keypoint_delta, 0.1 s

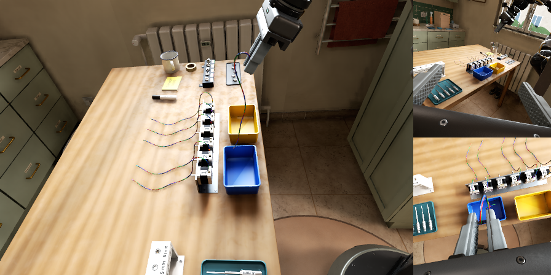R 62 282 471, -47 88 2, 5 0 100, 13. L 363 278 -126, -58 7 81, 82 2 58, 110. Camera 664, -8 72 69, 99 11 0

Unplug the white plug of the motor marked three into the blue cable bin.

R498518506501500505500500494 L500500500
